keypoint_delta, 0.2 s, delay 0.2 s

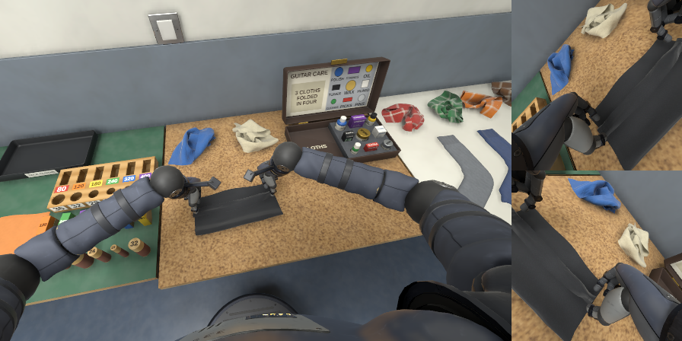R 44 649 380, 13 96 -24, -44 28 85, 15, tips 15 26 124, 15 68 125, 6 43 74, -10 40 66, -22 40 59. L -186 648 320, 1 96 -27, 3 -27 -96, 14, tips 15 -26 124, 15 -67 126, 7 -43 74, -10 -41 65, -21 -39 59. Base. Head -8 55. Camera 690, 0 82 57, 100 0 0

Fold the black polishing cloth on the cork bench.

R511482459472517555476500547t500503500i500497500m500500500r500501500l501499500 L510482460499518561499501552t500497500i500503500m499500500r500500500l500500500 B500500500 E499500
